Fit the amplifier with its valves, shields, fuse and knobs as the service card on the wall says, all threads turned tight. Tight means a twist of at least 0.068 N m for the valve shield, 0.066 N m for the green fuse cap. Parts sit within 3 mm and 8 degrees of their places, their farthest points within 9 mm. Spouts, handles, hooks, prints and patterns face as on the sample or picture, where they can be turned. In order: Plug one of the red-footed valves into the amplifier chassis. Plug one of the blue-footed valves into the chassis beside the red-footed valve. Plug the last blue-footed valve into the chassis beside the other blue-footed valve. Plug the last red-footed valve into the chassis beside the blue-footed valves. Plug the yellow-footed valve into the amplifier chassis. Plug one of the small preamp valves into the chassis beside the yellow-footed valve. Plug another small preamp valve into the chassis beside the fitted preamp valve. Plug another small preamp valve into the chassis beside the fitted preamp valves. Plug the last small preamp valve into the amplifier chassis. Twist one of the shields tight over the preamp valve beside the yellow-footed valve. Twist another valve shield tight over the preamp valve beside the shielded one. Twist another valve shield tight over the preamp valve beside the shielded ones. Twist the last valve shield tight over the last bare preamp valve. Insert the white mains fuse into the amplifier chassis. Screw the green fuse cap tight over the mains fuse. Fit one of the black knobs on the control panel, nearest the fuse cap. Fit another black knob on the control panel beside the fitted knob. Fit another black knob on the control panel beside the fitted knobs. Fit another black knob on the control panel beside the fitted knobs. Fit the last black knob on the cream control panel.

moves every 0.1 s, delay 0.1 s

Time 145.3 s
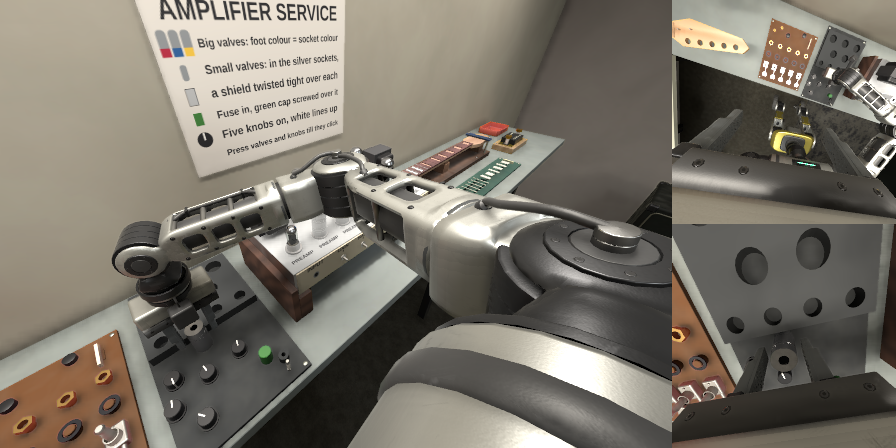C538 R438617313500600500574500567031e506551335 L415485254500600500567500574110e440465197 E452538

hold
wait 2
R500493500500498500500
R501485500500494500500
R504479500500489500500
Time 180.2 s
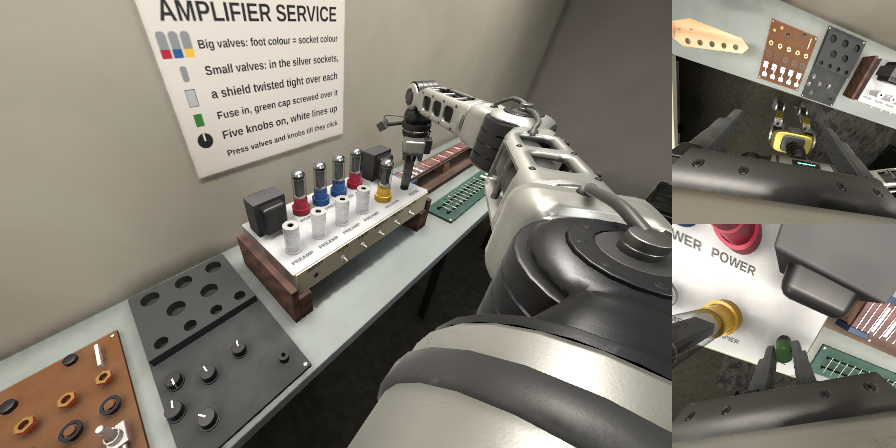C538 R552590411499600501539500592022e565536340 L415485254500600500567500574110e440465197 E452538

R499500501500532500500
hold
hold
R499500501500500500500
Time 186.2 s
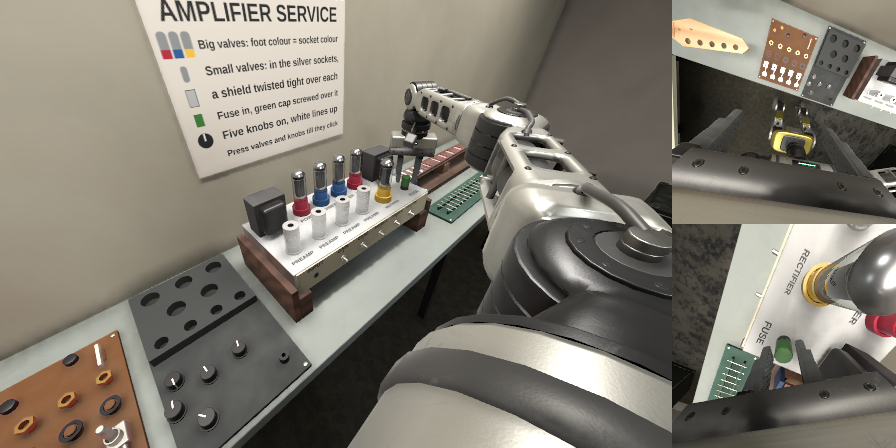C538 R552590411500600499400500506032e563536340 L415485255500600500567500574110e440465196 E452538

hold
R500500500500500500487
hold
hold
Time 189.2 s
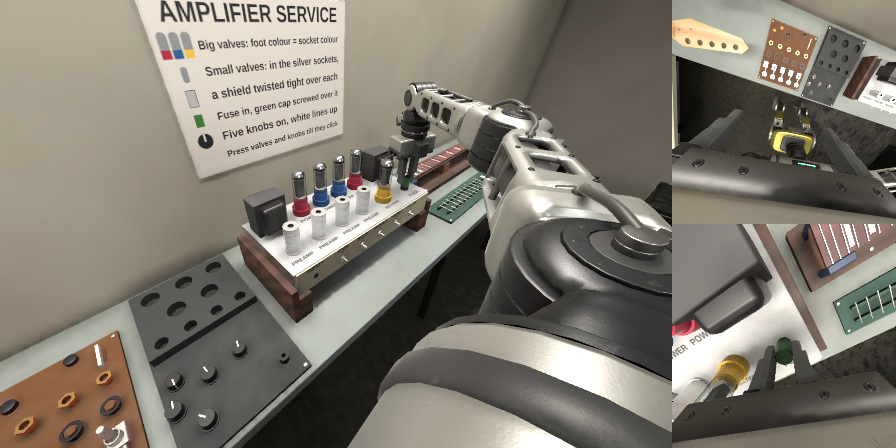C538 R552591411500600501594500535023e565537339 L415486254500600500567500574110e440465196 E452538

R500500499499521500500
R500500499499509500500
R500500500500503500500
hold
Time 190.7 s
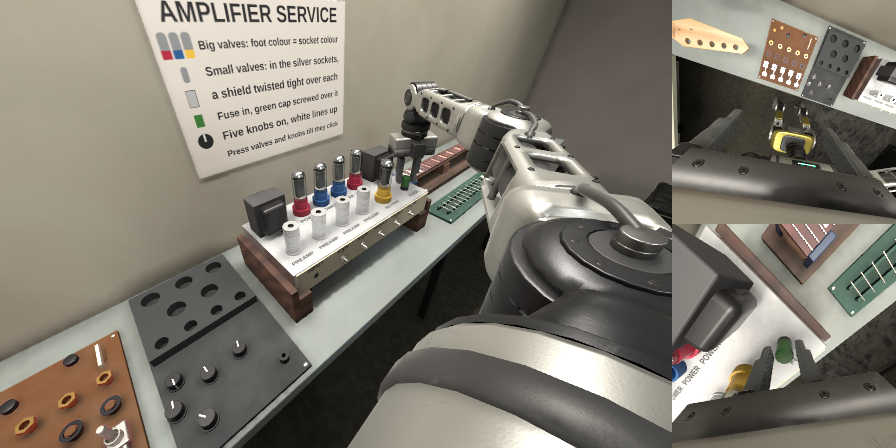C538 R552588411500600500599500517031e564536340 L415486254500600500567500574110e440465196 E452538

R500477493500493500500
R499484482500489500500
R498493470500488500500
R495500461500486500509
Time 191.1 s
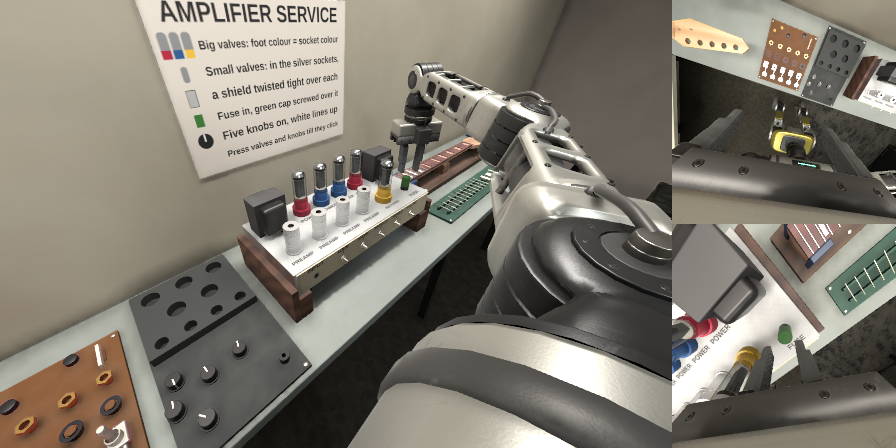C538 R551580405500600501596500529031e574535335 L415486255500600500567500574110e440465196 E452538

R487505455500484500500
R479509453499482500500
R474511454499482500500e519503485
R470512456499482500500e513504489
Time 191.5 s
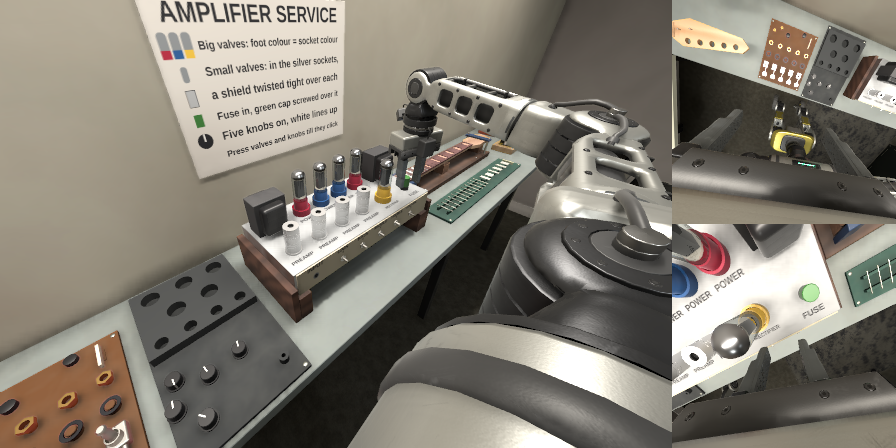C538 R545582387500600501586499551040e587535326 L415485254500600500567500574110e440465197 E452538

R468513456499481500500e508502493
R467513457499481500500e504500497
R467513458499482501500e500500500
R467512458499482501500e497501503
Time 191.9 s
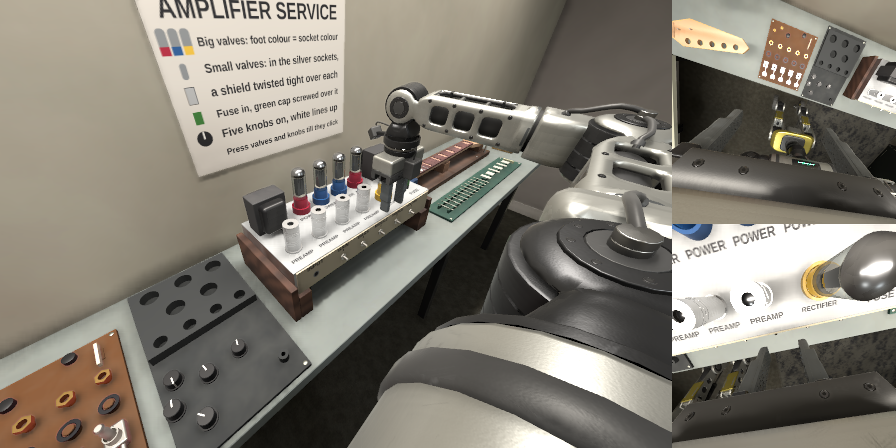C538 R531586368501600502569498573040e589534324 L415484254500600500567500574110e440465197 E452538

R468513458499481500500
R468513458499481500500
R467513459499482500500
R468512459499482500500e482501514
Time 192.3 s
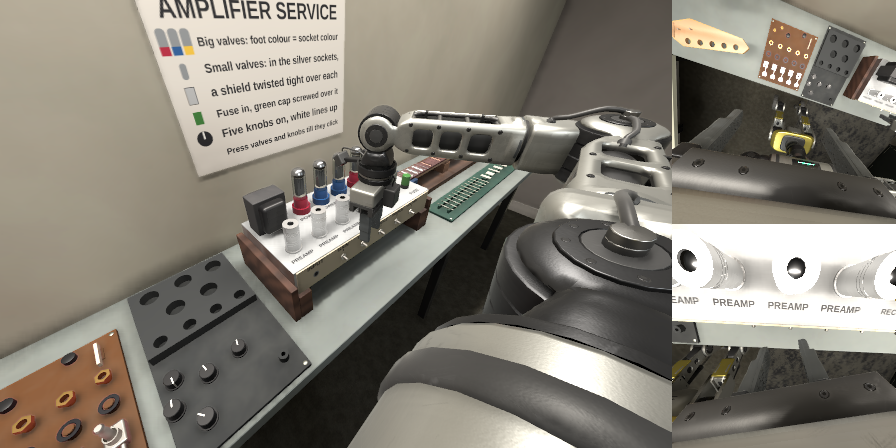C538 R517592350500600501546499589040e585535328 L415484254500600500567500574110e440465197 E452538

R468513459499482501500e478499516 Le500497497
R467513460499481501500
R467512461500481500500
R467514460500482500500
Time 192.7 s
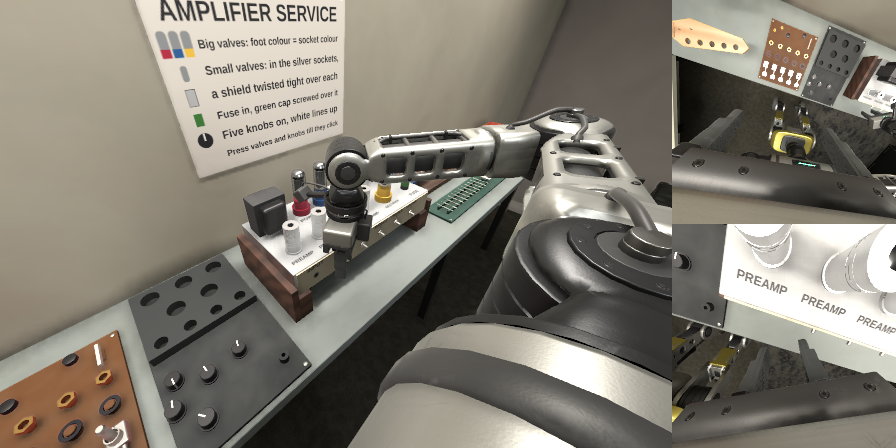C538 R501599330500600501515499599040e573537336 L415485254500600500567500574110e440465196 E452538

R465513461500482500500
R463513465499482500500
R458514472499482500500
R454515480500482501500e442507508
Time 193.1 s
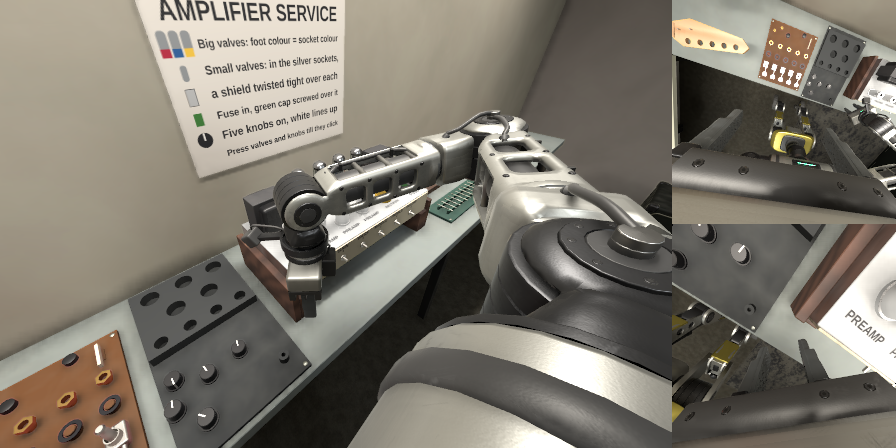C538 R487604316501600500492500600040e550541343 L415485254500600500567500574110e440465197 E452538

R451516487500481501500
R451517491500482501500
R453520492499482500500
R461521494500484500500
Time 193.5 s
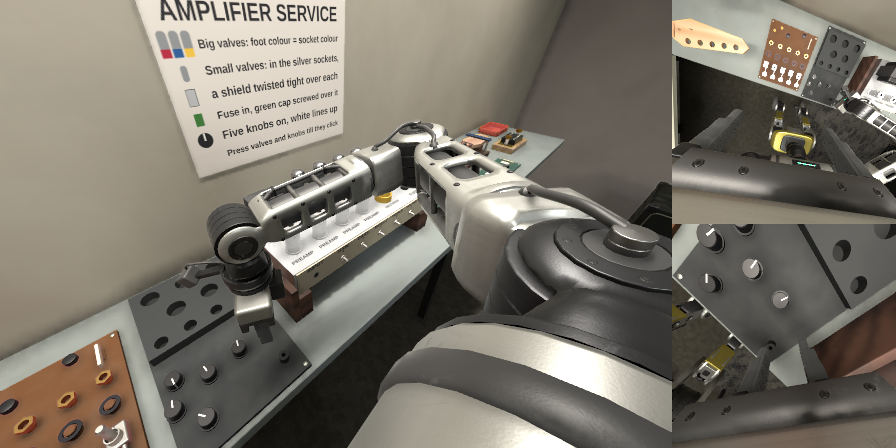C538 R466612311500600500465500594040e527545343 L415485254500600500567500574110e440465196 E452538

R476519497500489501500
R489514499500494501500
R497507500
hold
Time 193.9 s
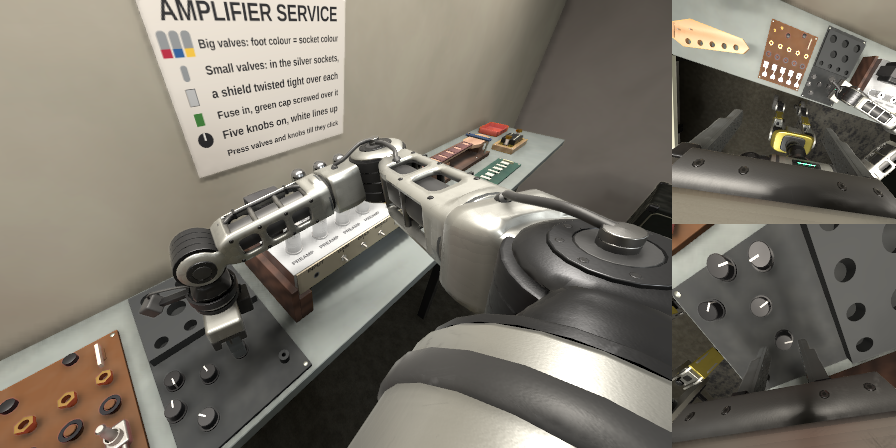C538 R457619309500600500451500587040e520548341 L415485254500600500567500574110e440465196 E452538

hold
hold
hold
R499507501
R499515501
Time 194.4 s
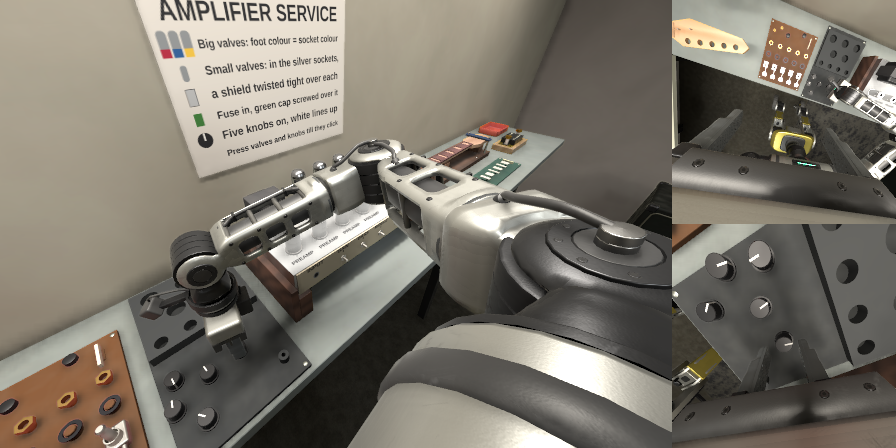C538 R457620310500600500452500587040e520549341 L415485254500600500567500574110e440465196 E452538

R499516500
R500512499
hold
hold
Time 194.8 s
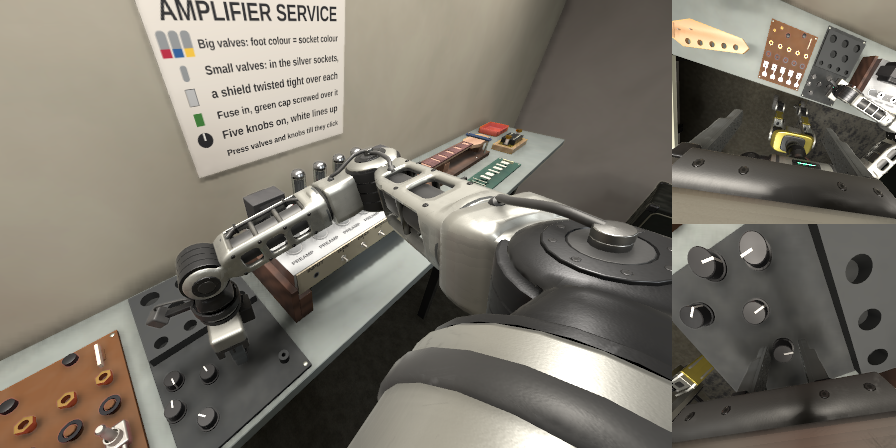C538 R457625310500600500452500587040e519551340 L415485254500600500567500574110e440465196 E452538

R500500500
R500500500500499500460
hold
hold
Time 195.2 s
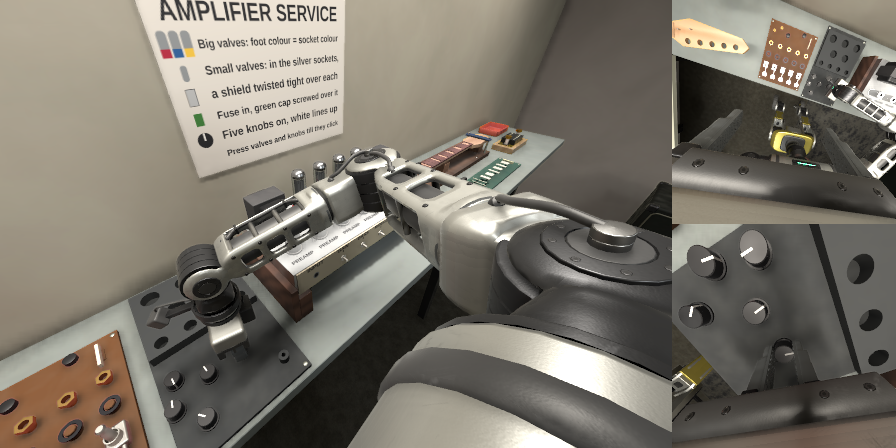C538 R457625310500600500451500587024e519551340 L415485254500600500567500574110e440465196 E452538

hold
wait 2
R499492500501500501500e501493502
R500481501502500503500e502487503
R505468508505499505500
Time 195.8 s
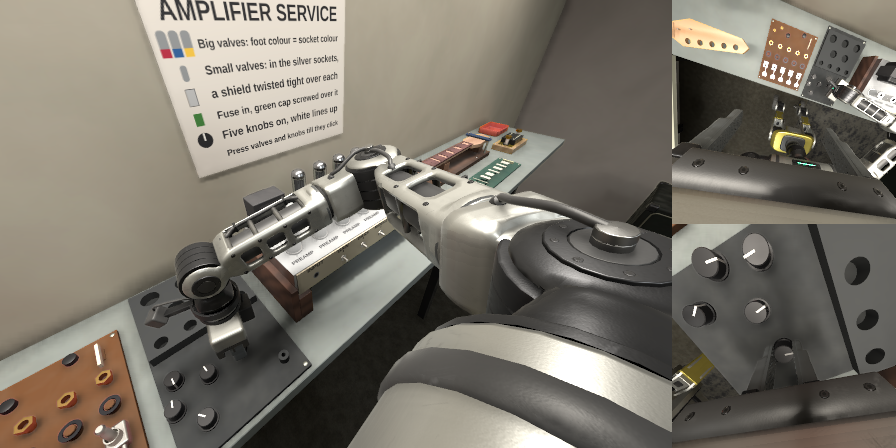C538 R456621310498600502451498587024e520548341 L415485254500600500567500574110e440465196 E452538

R511459515508498507500
R516456522510498509500
R520458526511498509500
R522459528511498509500
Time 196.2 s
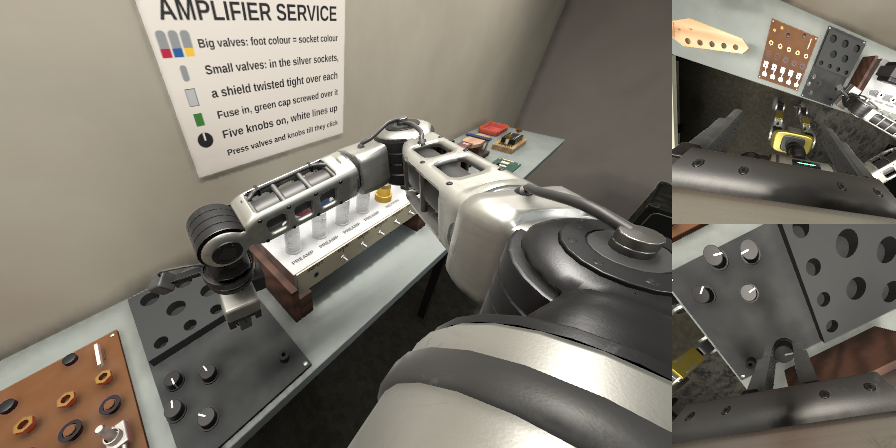C538 R463603318485598515450479584024e534539344 L415485254500600500567500574110e440465197 E452538

R523459528511498509500
R523459529511498509500
R523460530511499509500
R524462531511499509500
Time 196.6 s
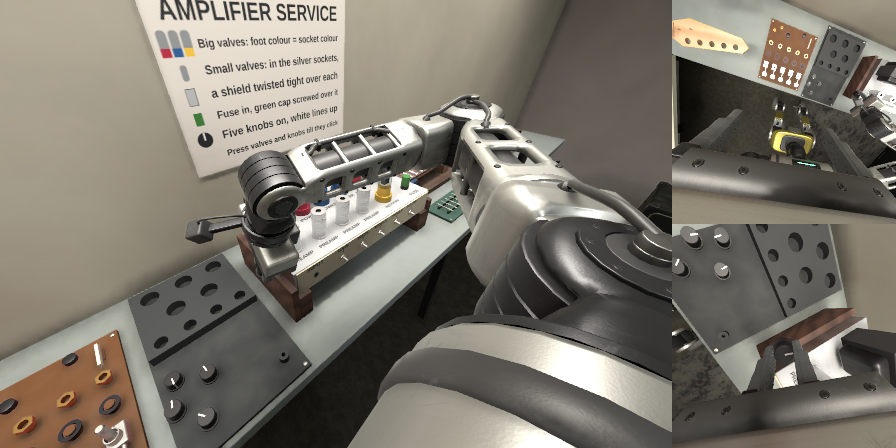C538 R473585331471591530452459577024e555533342 L415485254500600500567500574110e440465197 E452538

R525465533511498508500
R526473538512498508500
R527483542512498509500
R531492542511499509500
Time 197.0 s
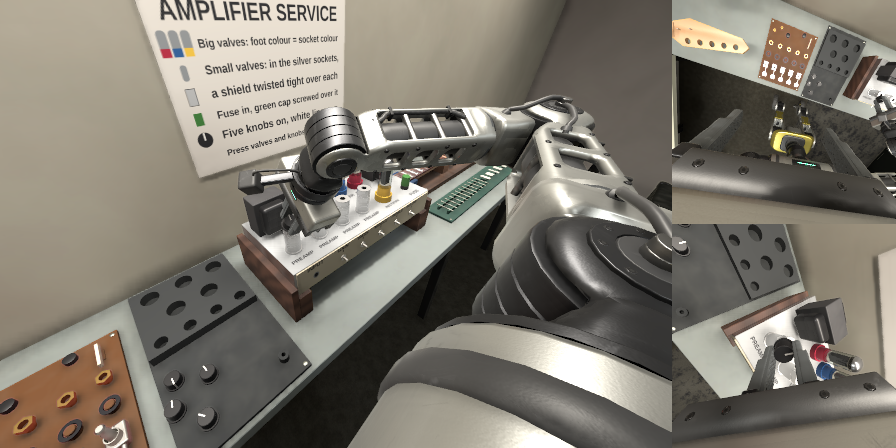C538 R484573347459580544456440567024e579534332 L415485254500600500567500574110e440465197 E452538

R537497539511499509500
R541502533512499508500e549510450
R544507527512499508500
R545512521512499509500
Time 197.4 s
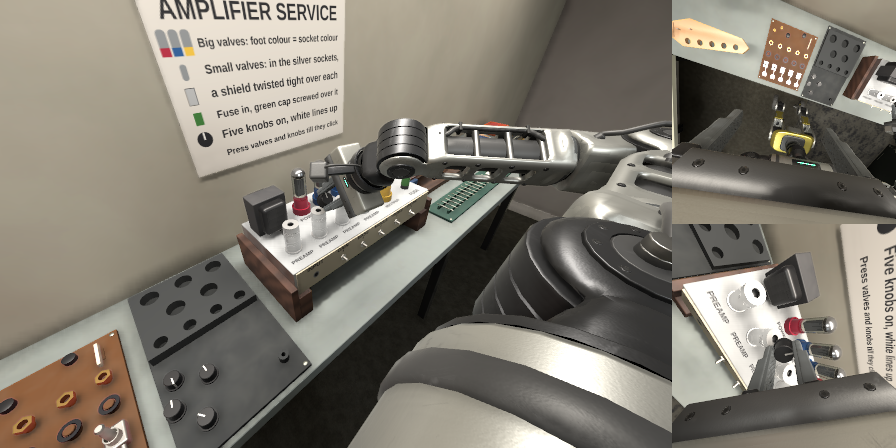C538 R502573362448565556464424555024e600537312 L415484254500600500567500574110e440465197 E452538

R547516516512499509500e532504440
R547519513512499508500e523507445
R545521512512499508500
R545522512511499509500
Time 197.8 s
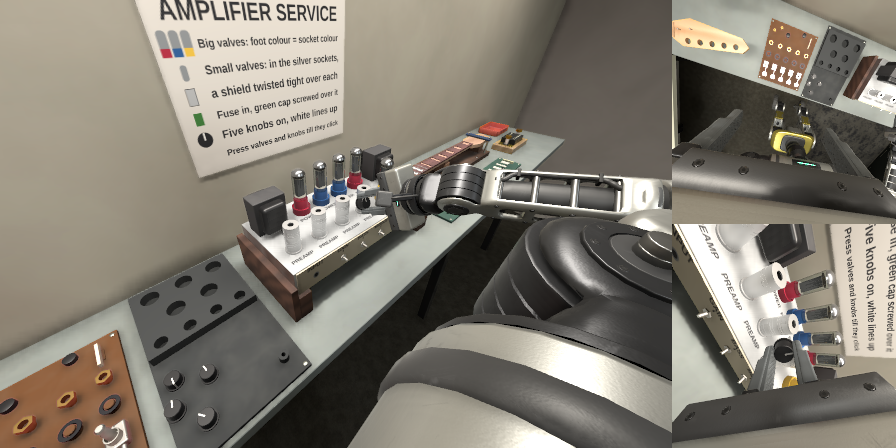C538 R522582368441547565473412539024e610540289 L415485254500600500567500574110e440465197 E452538

R545522511511499509500
R545522511512499508500
R544522511512499508500
R544522512512499508500
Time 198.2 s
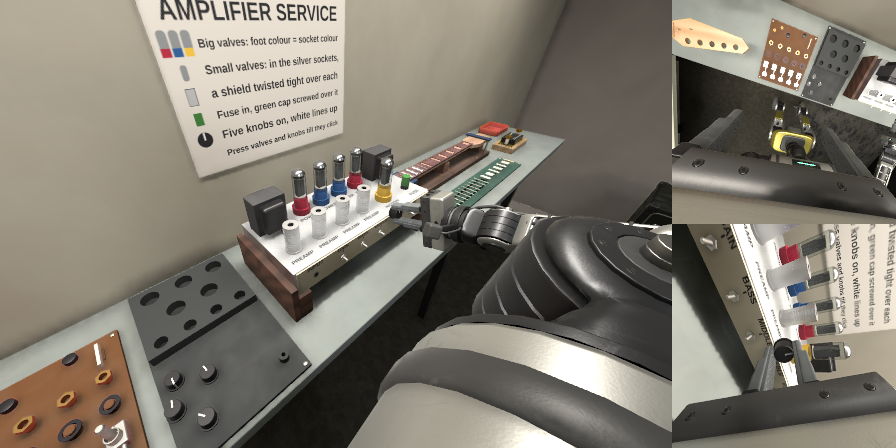C538 R542592373435527571484404522024e611545278 L415485254500600500567500574110e440465197 E452538

R544522512512500508500
R543522514512500508500
R539521516511500508500
R525515517509500506500
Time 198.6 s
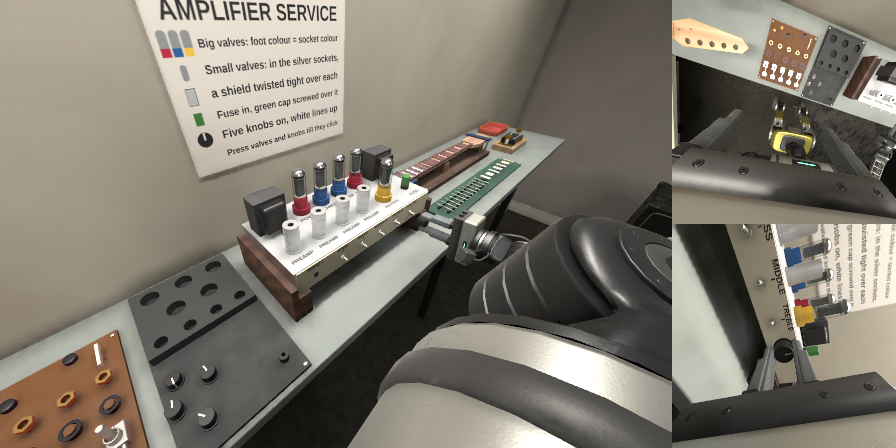C538 R560602379432506573496400505024e609556280 L415485254500600500567500574110e440465197 E452538

R511509516506500504500
R502504511
R499501506
R499500502
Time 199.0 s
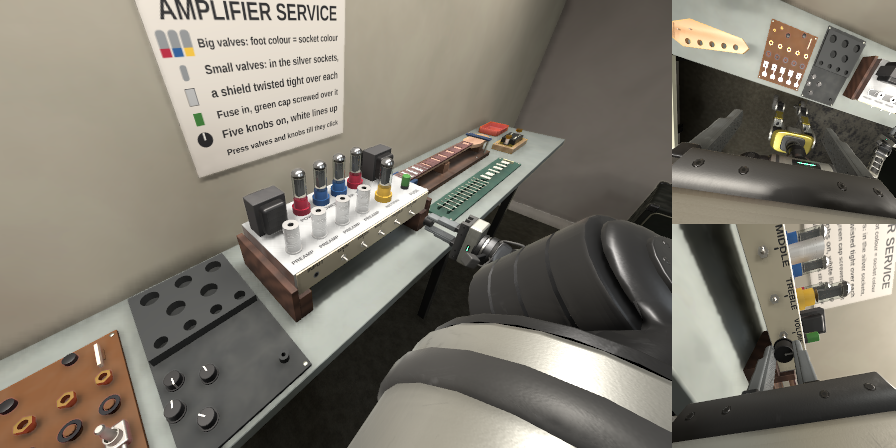C538 R563604384432500573500400499024e606561285 L415485254500600500567500574110e440465197 E452538

hold
hold
R495500505
R489500510
R487500513e494510506
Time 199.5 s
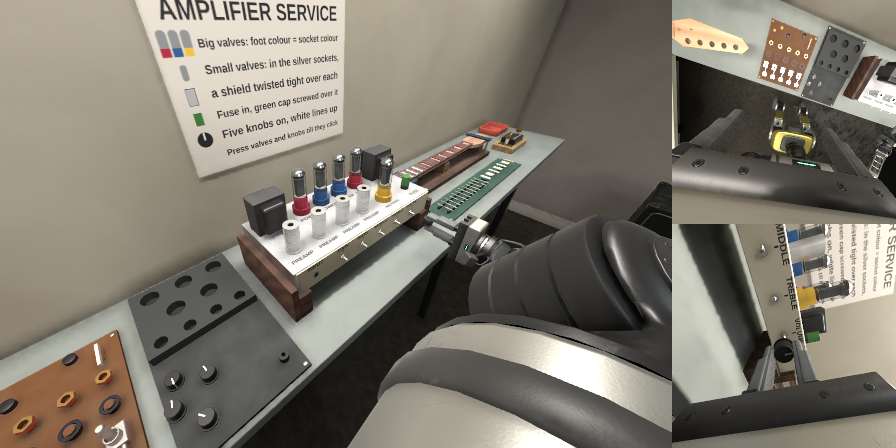C538 R561604385432500573500400499024e605562287 L415485254500600500567500574110e440465197 E452538

R489500513e493513503
R493500509e495510502
R495500505e497505501
hold
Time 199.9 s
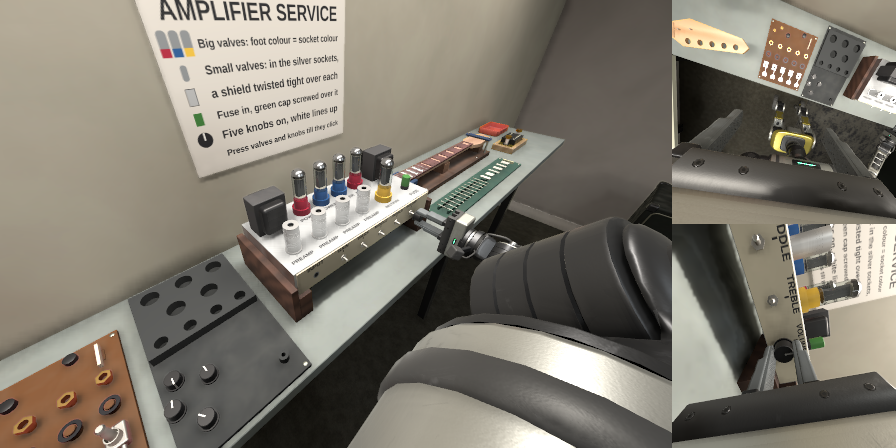C538 R557604390432500574500400500024e603567288 L415485254500600500567500574110e440465197 E452538

R499499501
R499499500
R499500499
R499501499500500500500
R500502500
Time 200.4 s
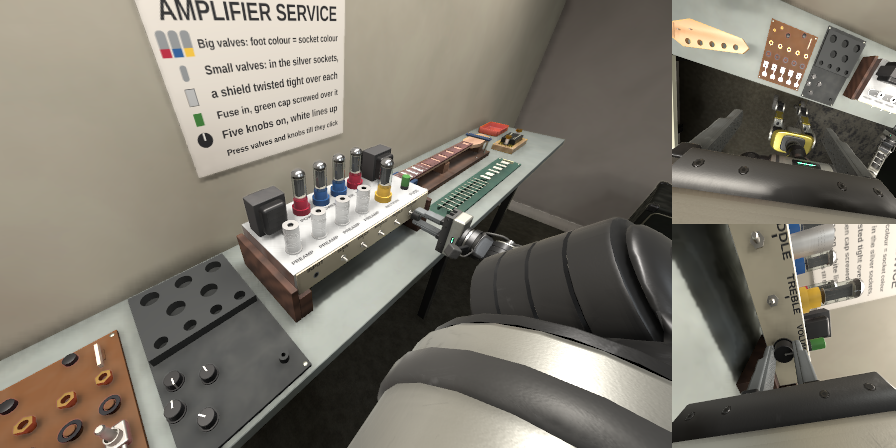C538 R557604390432500574500400500024e603567288 L415485254500600500567500574110e440465197 E452538

R500501501
R501500502
R500499502
R498499501
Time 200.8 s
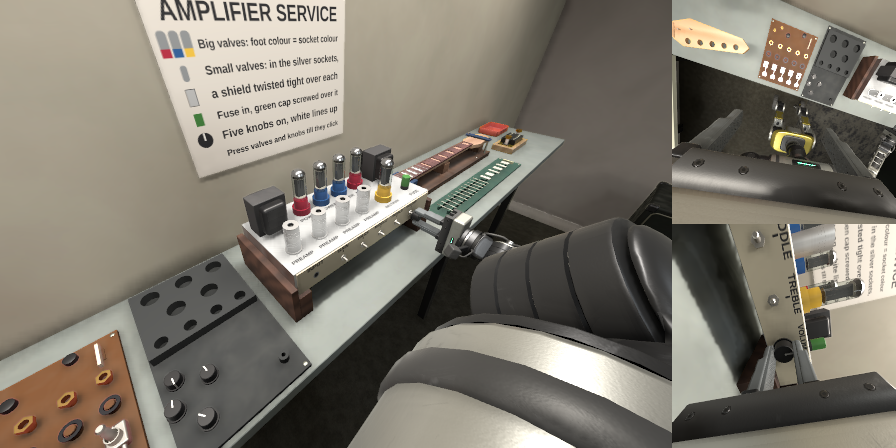C538 R557604390432500573500400500024e603567289 L415485254500600500567500574110e440465197 E452538

hold
hold
hold
R498500502e498506499
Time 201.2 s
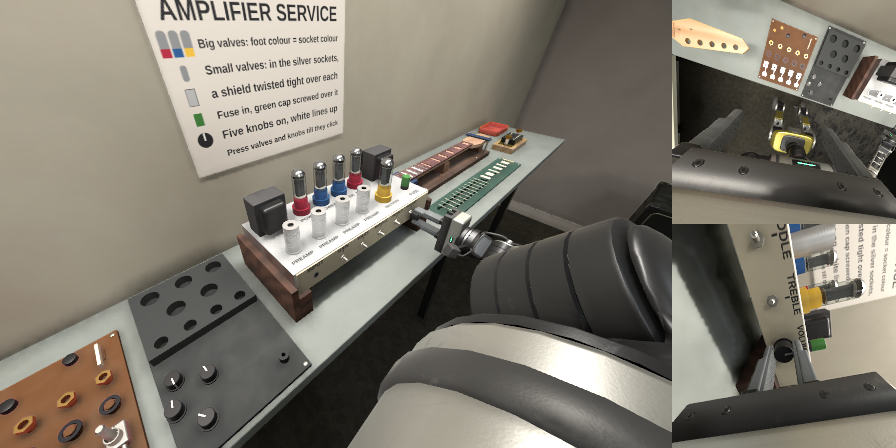C538 R556604391432500574499400500024e603567289 L415485254500600500567500574110e440465197 E452538

R496500505e496508500
R494500507e495508502
R493500508e494509503
R489500511e492511505
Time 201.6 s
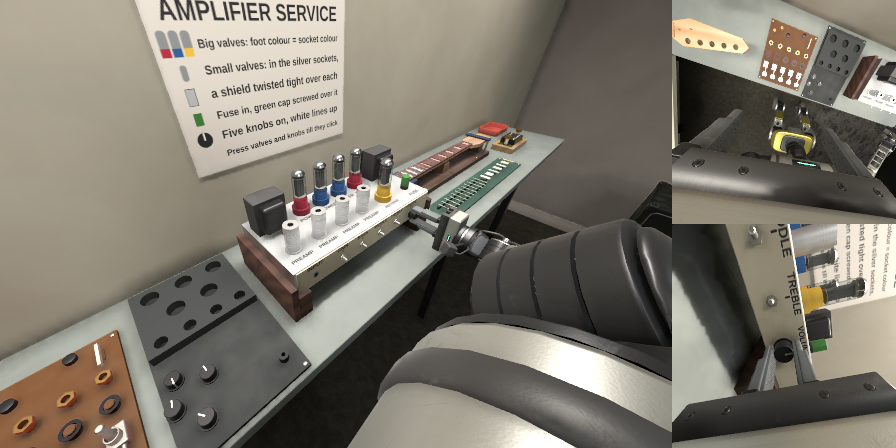C537 R555604392432500574500400500024e601571289 L415485254500600500567500574110e440465197 E452538

R487500515e490512507
R486500515
R486500515 L497501504
hold
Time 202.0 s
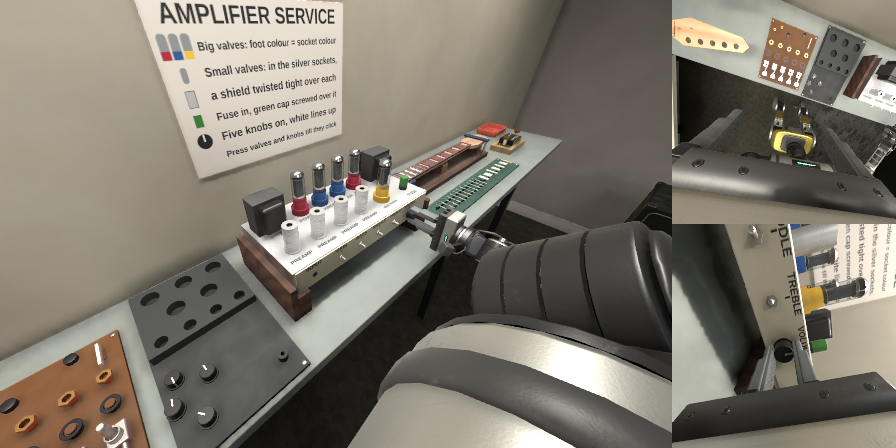C537 R554605393432500574500400500024e599574289 L415485254500600501567500574110e439465198 E452538

hold
R491500509
R496500504
R498500501
R499500499 L499501502
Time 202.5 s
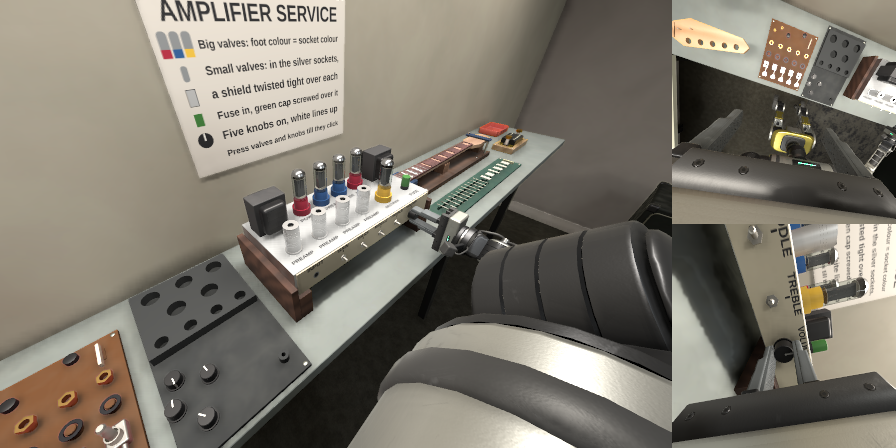C538 R555604392433500574500400500024e600573287 L415485254500600500567500574110e440465197 E452538

R499500500
R500500499 L500500501
hold
hold
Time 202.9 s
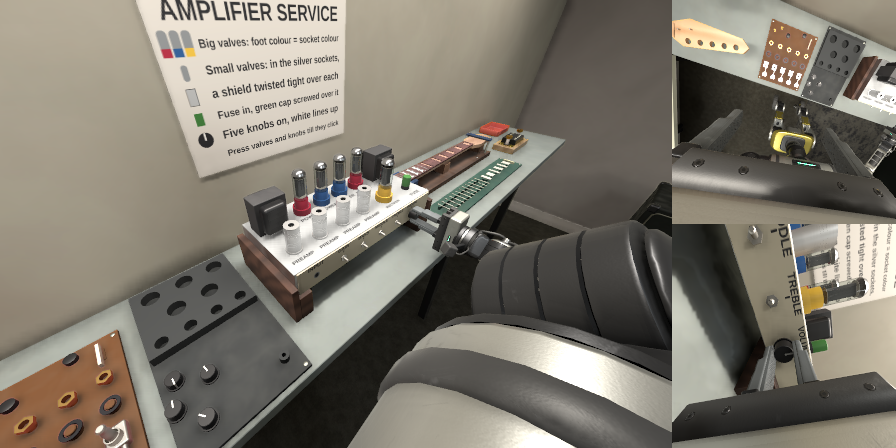C538 R555604392433500574500400500024e600573286 L415485255500600500567500574110e440465197 E452538

R500500499500500500510
R500500499 L500500499
hold
hold
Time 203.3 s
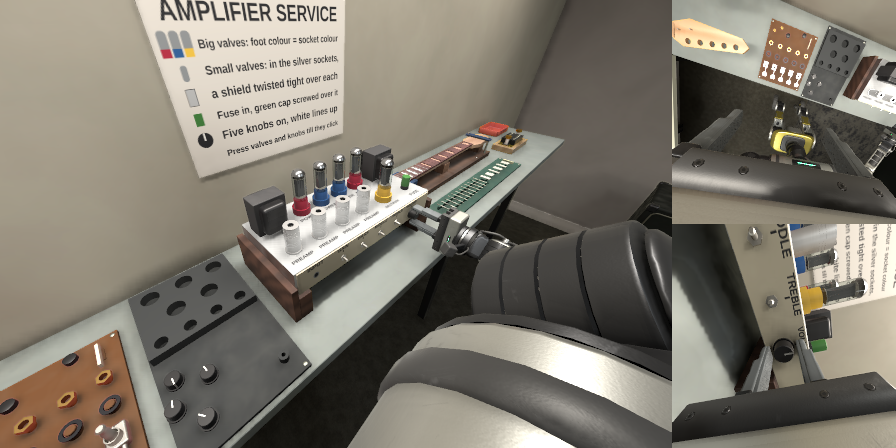C538 R555604392433500574500400500034e600573286 L415485255500600500567500574110e440465197 E452538

hold
R506500493
R512500486500500499500
R513499481500500495500
R508496479500499491500
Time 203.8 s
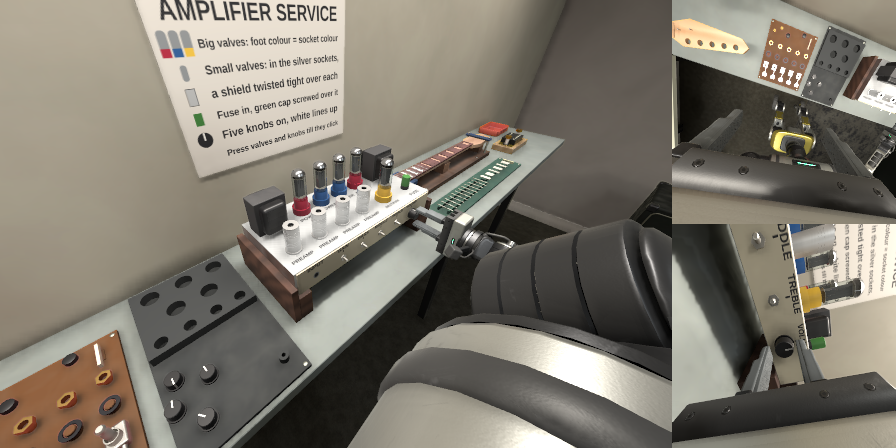C538 R558604388433501574498400500034e603571282 L415485255500600500567500574110e440465197 E452538

R492489479500499487500
R474482480500499484506
R462478481500498482500
R458478484500497481500
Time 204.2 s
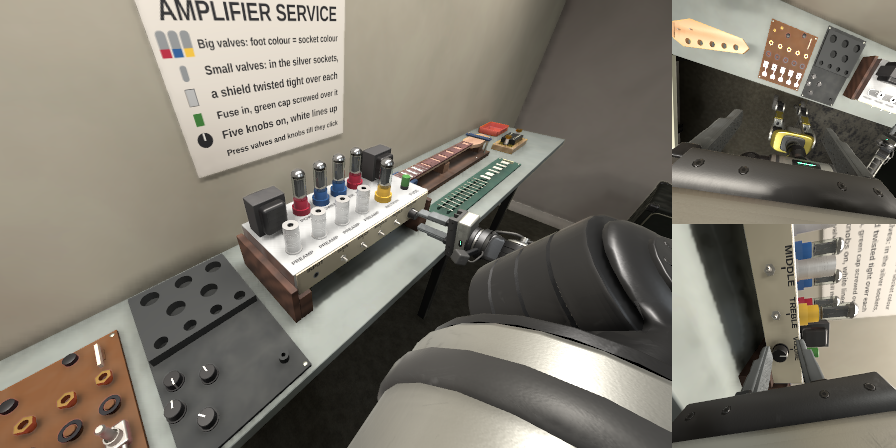C538 R552599379434516573477403500040e608559275 L415485255500600500567500574110e440465197 E452538

R457478486500496481500
R457478486500496481500
R457477487500495482500
R457477487499495482500
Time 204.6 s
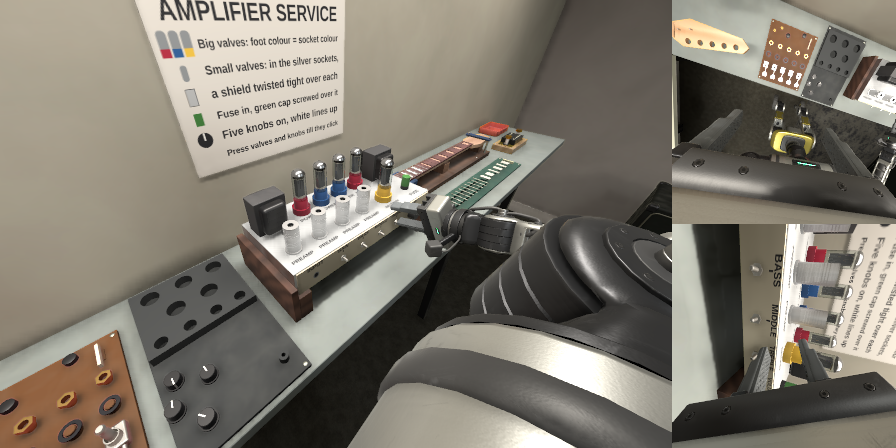C538 R534589372437535569450413498040e611541284 L415485255500600500567500574110e440465197 E452538

R457478487499494482500e487449542
R457479487499493482500e483461539
R457480487499493482500e481473538
R456481486499492483500e478485539
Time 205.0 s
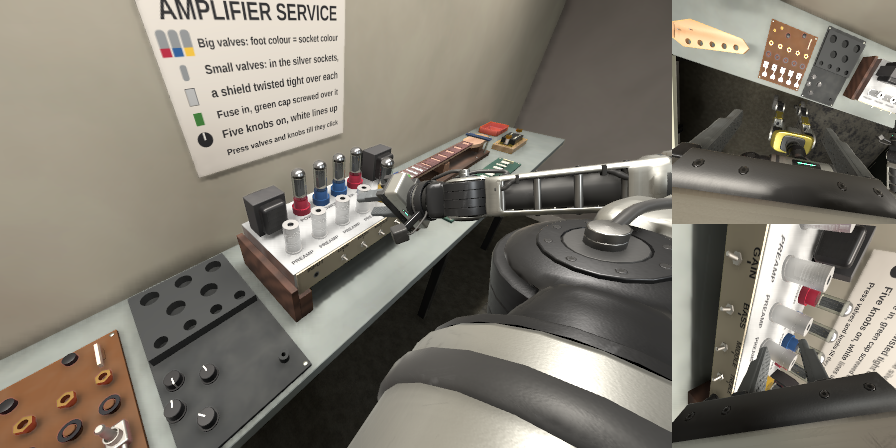C538 R515579367443553563429430494040e604522302 L415485255500600500567500574110e440465197 E452538

R455483485498491484500e475501541
R455486482498491484500
R457492476498491484500
R460496471497490484500
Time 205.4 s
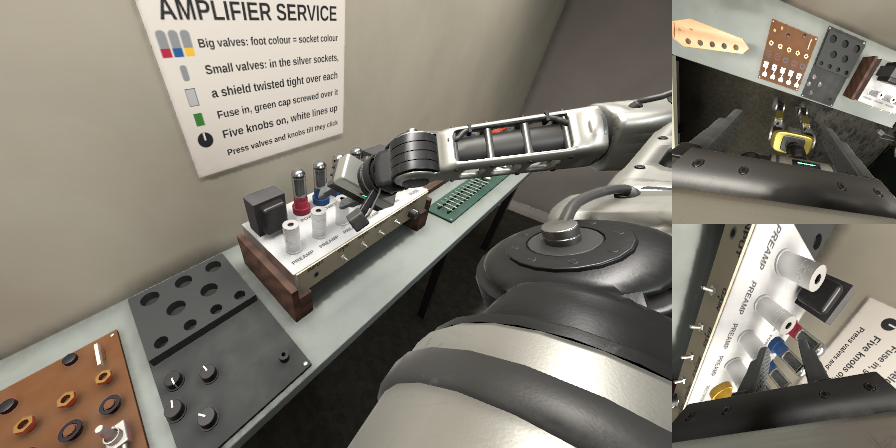C538 R496573359450568554415450485040e592528321 L415485255500600500567500574110e440465197 E452538

R464501465497490484500
R468506461497489484500
R471512459497489485500e442530530
R474518459496489485500e443521523
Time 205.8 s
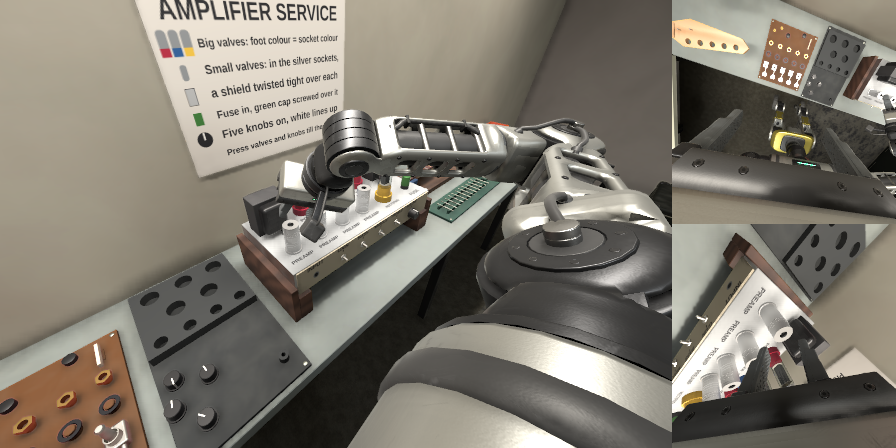C538 R480574343460581543409470472040e568545337 L415485255500600500567500574110e440465197 E452538

R474524461496488486500
R474529464495487486500
R474531466494487487500
R474532467494487487500
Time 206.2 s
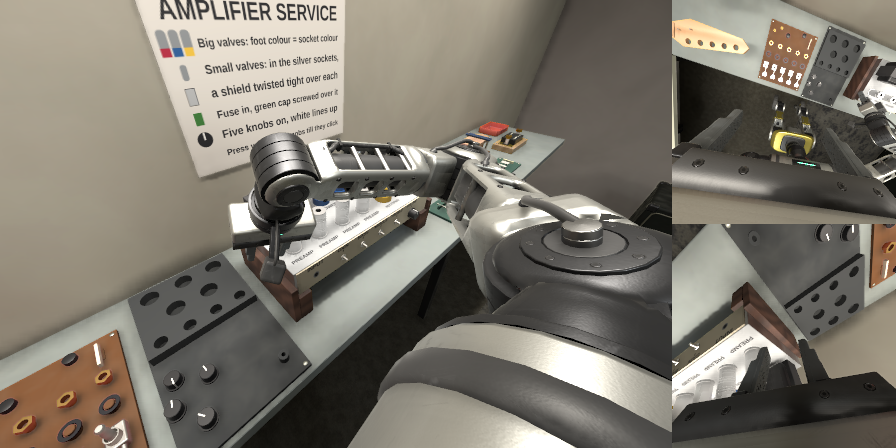C538 R469585327472591531411487457040e544553342 L415485255500600500567500574110e440465197 E452538

R474533467494487488500
R474532467493487489500
R475532468492486489500
R475533468492486489500
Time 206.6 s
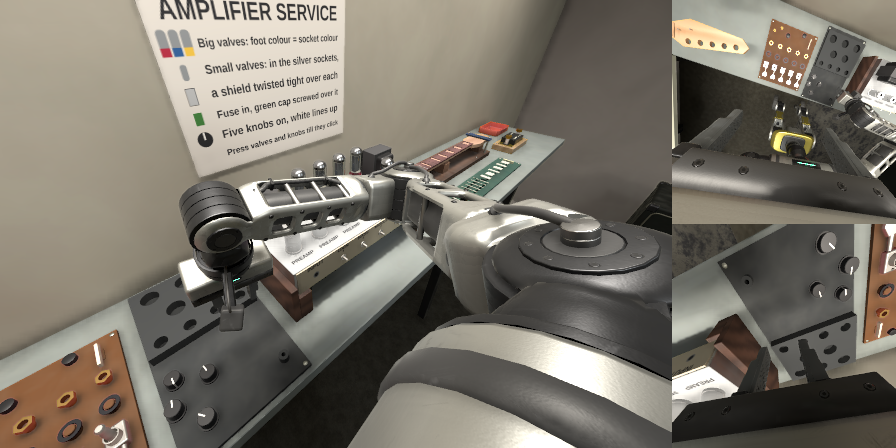C538 R458599312485597517420498441040e525561339 L415485255500600500567500574110e440465197 E452538

R476534470492486490500
R478534473492487492500
R486529481493490494500
R493521489495493496500
